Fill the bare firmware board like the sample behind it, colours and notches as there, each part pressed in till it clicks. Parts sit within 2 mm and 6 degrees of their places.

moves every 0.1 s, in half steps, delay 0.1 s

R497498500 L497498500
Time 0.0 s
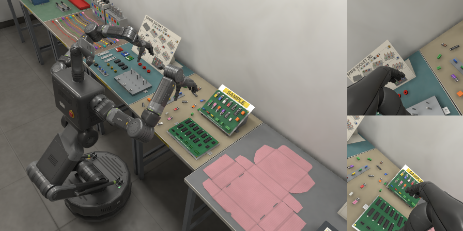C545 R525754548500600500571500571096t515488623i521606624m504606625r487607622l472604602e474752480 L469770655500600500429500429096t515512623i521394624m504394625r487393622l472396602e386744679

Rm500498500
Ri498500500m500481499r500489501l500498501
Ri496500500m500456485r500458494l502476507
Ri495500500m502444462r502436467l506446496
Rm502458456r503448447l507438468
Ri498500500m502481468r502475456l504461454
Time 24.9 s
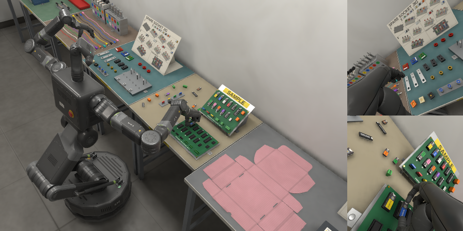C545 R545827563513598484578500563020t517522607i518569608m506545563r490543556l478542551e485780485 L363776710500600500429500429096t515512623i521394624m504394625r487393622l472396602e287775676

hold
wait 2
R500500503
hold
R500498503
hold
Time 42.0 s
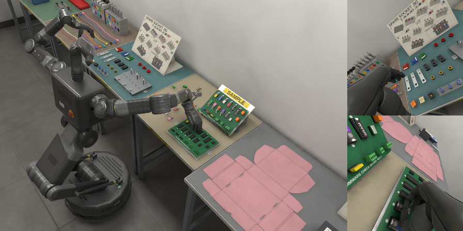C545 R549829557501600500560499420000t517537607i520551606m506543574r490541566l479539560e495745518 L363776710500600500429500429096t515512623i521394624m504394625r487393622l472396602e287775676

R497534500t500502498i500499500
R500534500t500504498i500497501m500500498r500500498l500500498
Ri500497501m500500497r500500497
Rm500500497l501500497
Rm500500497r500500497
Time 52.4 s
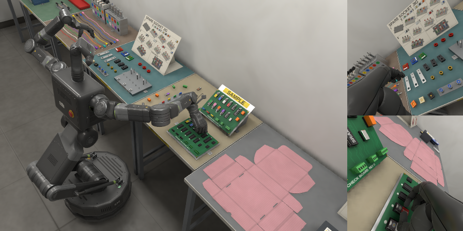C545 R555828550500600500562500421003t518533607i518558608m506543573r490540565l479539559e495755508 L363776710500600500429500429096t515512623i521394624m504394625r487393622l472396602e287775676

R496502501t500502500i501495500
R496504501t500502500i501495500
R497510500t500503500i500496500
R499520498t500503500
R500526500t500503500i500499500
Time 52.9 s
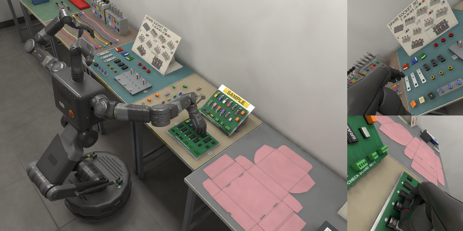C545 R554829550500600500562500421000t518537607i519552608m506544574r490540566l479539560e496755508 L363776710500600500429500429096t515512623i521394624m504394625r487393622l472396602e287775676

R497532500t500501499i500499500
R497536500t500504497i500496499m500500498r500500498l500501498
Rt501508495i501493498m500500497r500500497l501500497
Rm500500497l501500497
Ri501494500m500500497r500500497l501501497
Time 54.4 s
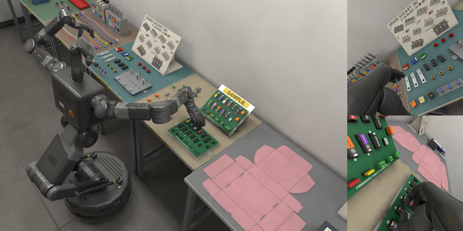C545 R550825565500600500576500435006t518532606i518562608m507543574r490540565l479539558e497752514 L363776710500600500429500429096t515512623i521394624m504394625r487393622l472396602e286775676

R470498612500456500500t498487501i498514500
R470498612500456500500t499490501
R469500610500458500500t499495499
R469498610501458502500t500498499
R469498608501458502500
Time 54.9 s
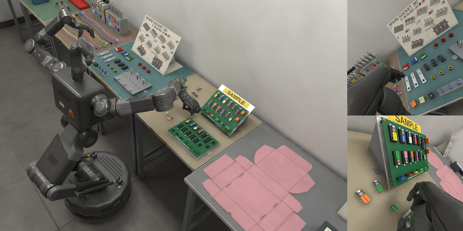C545 R542825591500600499593499464026t516518607i516576608m507543574r490540566l479539560e498748527 L363776710500600500429500429096t515512623i521394624m504394625r487393622l472396602e287775676

R471498604501460502500
R473500594502464499500
R478504577502470499500
R486510553502478499500
R493516529501486502500
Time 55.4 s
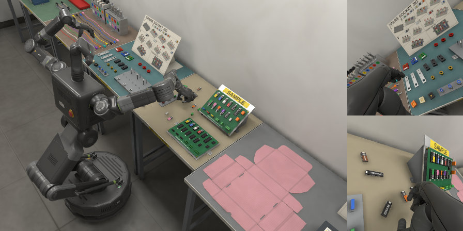C545 R535825615500600500600500495027t516518607i516576608m507543574r490540566l479539560e498746543 L363776711500600500429500429096t515512623i521394624m504394625r487393622l472396602e287775676

R496512511
hold
hold
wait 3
R502500496
hold
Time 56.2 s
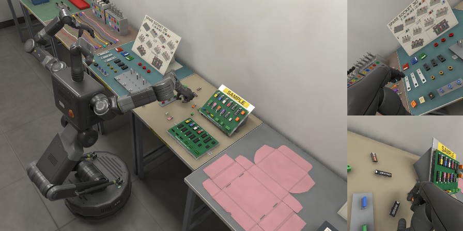C545 R534827617500600500600500499027t516518607i516576608m507543574r490540566l479539560e498747545 L363776711500600500429500429096t515512623i521394624m504394625r487393622l472396602e286775676

R502498496
hold
R500498497
hold
R500506503
R503518513
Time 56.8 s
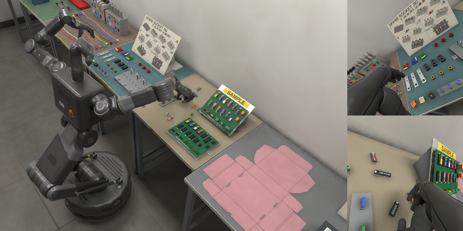C545 R535828617500600500600500499027t516518607i516576608m507543574r490540566l479539560e499747545 L363776711500600500429500429096t515512623i521394624m504394625r487393622l472396602e286775676

R504528517e506522523
R504532515
R502526506
R501516502
R500506497
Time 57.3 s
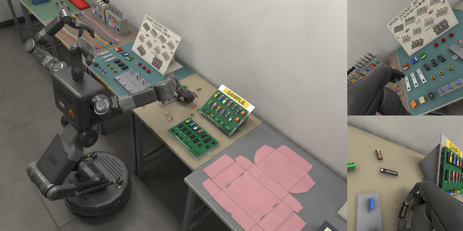C545 R536835621499600500600501499027t516518607i516576608m507543574r490540566l479539560e500751550 L363776711500600500429500429096t515512623i521394624m504394625r487393622l472396602e287775676

hold
R499500498
hold
Rt501505500i501495500
hold
Ri501495500
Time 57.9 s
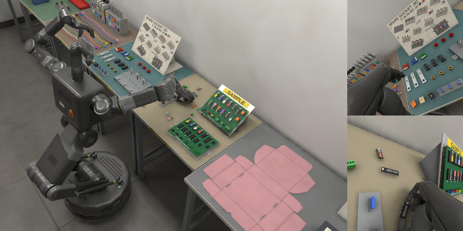C545 R535835621500600500600500499026t516519607i516575608m507543574r490540566l479539560e500752550 L363776711500600500429500429096t515512623i521394624m504394625r487393622l472396602e287775676

Rt500502500i501495500
Rt499498500i500498499
R500498497t499501499i500495498m500500498r500501498l500500498
Rt500506498i501493497m500500497r500500497
Rt501508498m500500497l501500497
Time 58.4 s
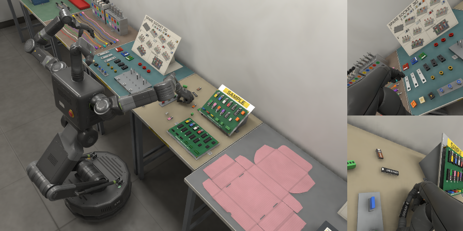C545 R535835621500600500600500499021t516521607i517570608m507543574r490540566l479539559e500752550 L363776711500600500429500429096t515512623i521394624m504394625r487393622l472396602e287775676

Rt501509497i501491497m500500497r500500497
Rt501509497i501491497m500500497r500500497l501501497
Rm500500497
Rm500500497r500500497l500500498
Rm500500497l500500498
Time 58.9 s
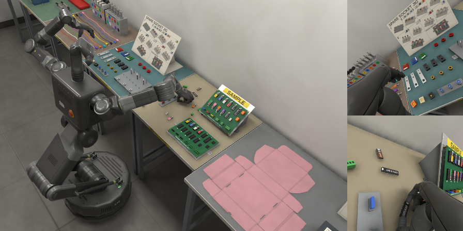C545 R535835621500600500600500499019t517522607i517570608m507543569r491540561l479540555e500751550 L363776711500600500429500429096t515512623i521394624m504394625r487393622l472396602e287775676

R500498497m500500497r500500497l500500498
R500492497
R500482497m500500497r499501498l500501498
R500464497
R503448487500496500500
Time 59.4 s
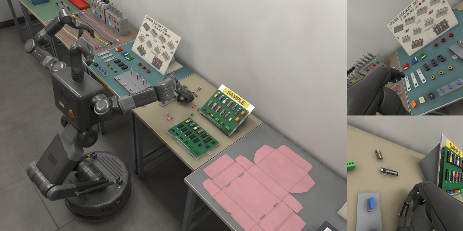C545 R536834620500600500600500499019t517523607i517570608m507543565r490540558l479540552e499751549 L363776711500600500429500429096t515512623i521394624m504394625r487393622l472396602e287775676

R512442457500490500500m500501499r500501499l500501499
R524448424500482500500
R533468398500476500500
R538486384500470500500m500501500r500502499
R538498382500470500500
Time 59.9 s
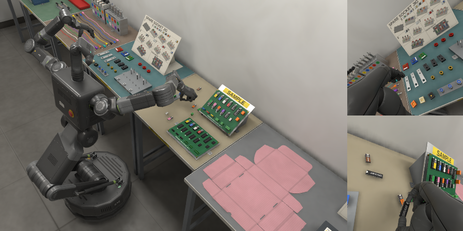C545 R540822608500600500599500510020t517523607i517570608m507544563r490541556l478542551e498747531 L363776711500600500429500429096t515512623i521394624m504394625r487393622l472396602e287775676

R538500382500470500500
R538500382500470500500e469570373
R538500382500470500500
R538500382499470498500
R538500384499470498500
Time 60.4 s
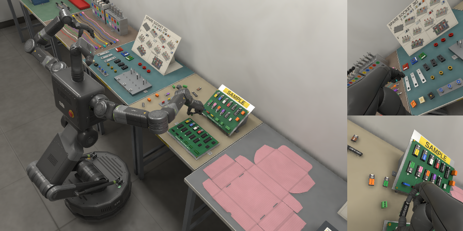C545 R551822575500600501592500539020t517523607i517570608m507545563r490543556l478542551e490766493 L363776710500600500429500429096t515512623i521394624m504394625r487393622l472396602e287775676

R536500386498470501500
R536500389498470501500
R533504401499474498500
R527512419499478498500
R517522451497486500500
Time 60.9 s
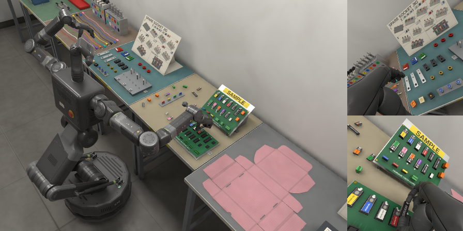C545 R559822549500600501581500558020t517523607i517570608m507545563r490543556l478542551e482781483 L363776710500600500429500429096t515512623i521394624m504394625r487393622l472396602e287775676

R506528479
R500522497
hold
hold
hold
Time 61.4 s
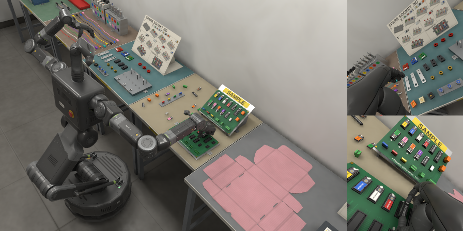C545 R562827543500600500577500563020t517523607i517570608m507545563r490543556l478542551e481784481 L363776710500600500429500429096t515512623i521394624m504394625r487393622l472396602e287775676

hold
hold
R501498504
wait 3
R500502503500496500500
R500506503500492500500
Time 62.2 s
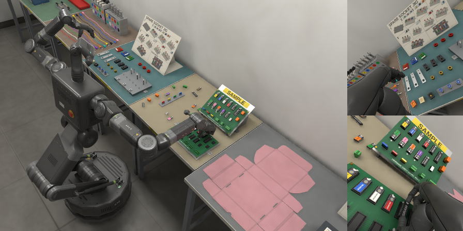C545 R562827543500600500577500563020t517523607i517570608m507545563r490543556l478542551e481784482 L363776710500600500429500429096t515512623i521394624m504394625r487393622l472396602e287775676

R500508503
R498508501
R498506501
R498506501
hold
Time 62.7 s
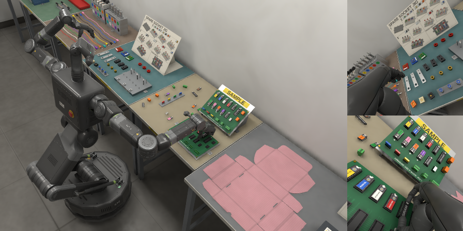C545 R562829543500600500575500566020t517523607i517570608m507545563r490543556l478542551e481784482 L363776710500600500429500429096t515512623i521394624m504394625r487393622l472396602e287775676

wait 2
Rt500504499i501495499
Rt499500500i500499500
Rt500499500i500501500
Rt500498500i500502500
Rt500497500i500503500
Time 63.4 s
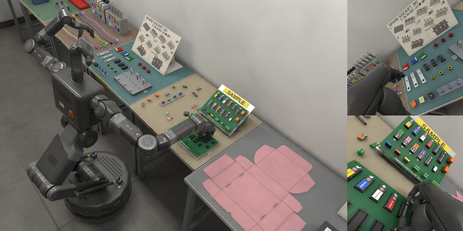C545 R562829544500600500575500566021t517522607i517570608m507545563r490543556l478542551e481784482 L363776710500600500429500429096t515512623i521394624m504394625r487393622l472396602e287775676

hold
Rt500499500m500499502r500499502l500499501
Rm500499506r500498504l500498504
R500494500r500497505l501497504
R500484500m500500506r500499506l501499505
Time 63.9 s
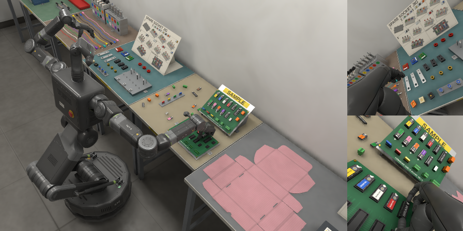C545 R562830543500600500575500566024t517520607i517573608m507544565r490542558l478541552e481784482 L363776710500600500429500429096t515512623i521394624m504394625r487393622l472396602e287775676

R500482500t500506500i500494500m500500507r500499507l501499506
Rt500512500i501488500
R500496500500498500500t500504500i500498499m500500503l500500502
Rt500504499i500497498m500500499r500500499l500501499
Rt500498500i500497500m499500500r499500500l500501500
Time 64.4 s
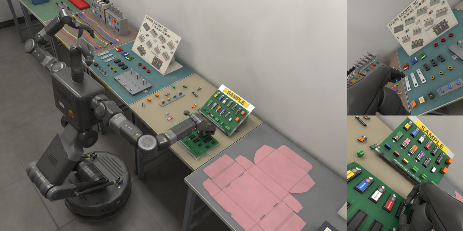C545 R562828543500600500575500566012t517528607i517565608m507544574r490540566l479539560e481784482 L363776710500600500429500429096t515512623i521394624m504394625r487393622l472396602e287775676

Rt501505500l500500501
Rt500502500m500500501r500500501
Rt500503500i500498500
Rt500502500
Rt500500499i500497498r500500499l500500499
Rt501504498i501494497m500500497r500500497l500500497
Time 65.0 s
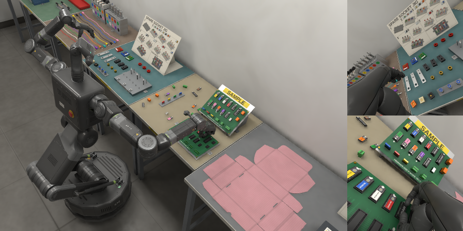C545 R562827543500600500575500567007t517531607i518562608m506544574r490540566l479539560e481784482 L363776710500600500429500429096t515512623i521394624m504394625r487393622l472396602e287775676

Rt500499500i500499500m499500500r500501500l501500500
Rt500503499i500498499m500500499r500501500l501500500
R500500500t500500501i500503501m500500502r500500502l500500502
Ri500502501
Rt500499501
R499500498
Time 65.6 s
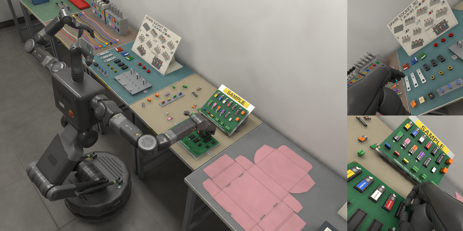C545 R562828543500600500575500567005t518533606i518561608m506543574r490540566l478539560e481784482 L363776710500600500429500429096t515512623i521394624m504394625r487393622l472396602e287775676

R499502498
R500510500
R501522502
R500528500
R499536498
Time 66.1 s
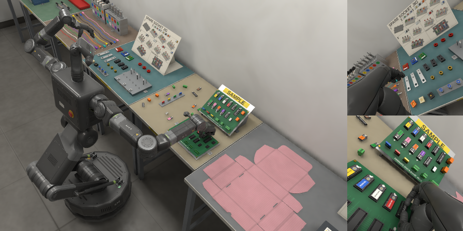C545 R562829543501600501575499567004t517533605i519560607m506543574r490540566l478539560e481784482 L363775710500600500429500429096t515512623i521394624m504394625r487393622l472396602e287775676

R499540498i499502502
R499540498
Rt501498503i499503503
hold
Ri499503504
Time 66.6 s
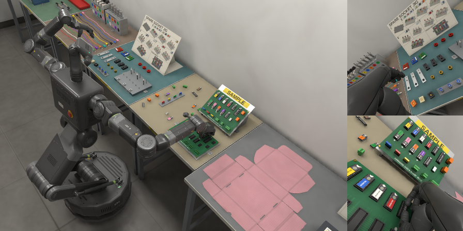C545 R562830543502600501575498566004t517533604i518560606m506543574r490540566l478539560e481784482 L362776710500600500429500429096t515512623i521394624m504394625r487393622l472396602e287775677

R499534496t501494504i498507504
R500514497t501493504i498508504
R499490498t502492505i498509505
R493476508t502492505i498510505
R485468523500502500500t501495502i498507503
R466474553500504500500t499501499i500499499
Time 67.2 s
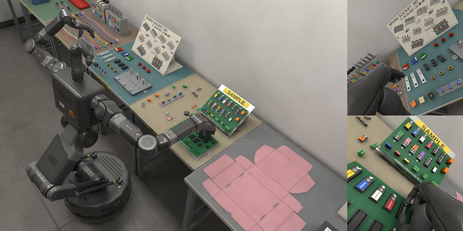C545 R562828544500600500575500567015t518526609i517568610m506543574r490540566l478539560e481784482 L363776710500600500429500429096t515512623i521394624m504394625r487393622l472396602e287775676

R449484583500506500500t499503497i501496497
R437494603500506500500
R433498611500506500500
R431500615500506500500e532432536
R434500613500506500500i500499500e537426552
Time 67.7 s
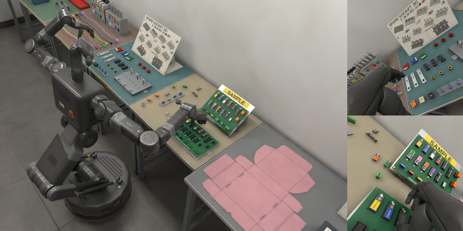C545 R549824564500600500578500563012t518528606i517566608m506543574r490540566l478539560e484777484 L363775710500600500429500429096t515512623i521394624m504394625r487393622l472396602e287775676

R444498615501506502500e542418574
R456498621501508502500e545412597
R480498624501508502500e545420618
R502498630502508499500
R527500625502508499500
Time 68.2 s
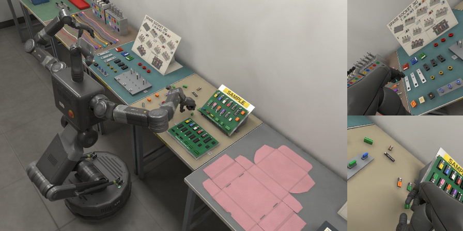C545 R536824594500600499581500558011t518528606i517566608m506543574r490540566l478539560e495756506 L363776710500600500429500429096t515512623i521394624m504394625r487393622l472396602e287775676

R546500620503508500500
R561498613503506500500
R567496605502506499500
R563498593500506500500
R553500578502506499500
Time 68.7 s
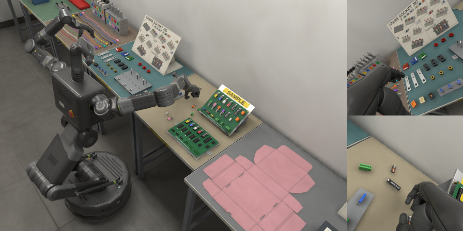C545 R548825627499600500585501553011t518528606i517566608m506543574r490540566l478539560e500751547 L363776711500600500429500429096t515512623i521394624m504394625r487393622l472396602e287775676

R539508551
R525512528
R513508507e503518516
Re503508503
R502498496500502500500
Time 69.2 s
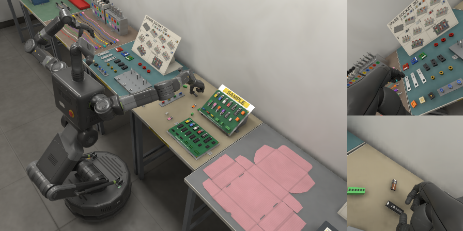C545 R555827638500600500586500551011t518528606i517566608m506543574r490540566l478539560e500757556 L363776711500600500429500429096t515512623i521394624m504394625r487393622l472396602e286775676

hold
hold
R498510507e504520502
R495518509e505526503
R497514505e503520500
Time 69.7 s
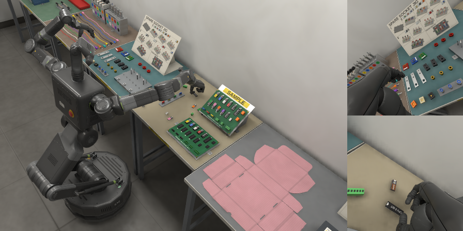C545 R554828638500600500586500551011t518528606i517566608m506543574r490540566l478539560e500758557 L363776711500600500429500429096t515512623i521394624m504394625r487393622l472396602e287775676

R498500501502500499500e500504497
hold
hold
hold
hold
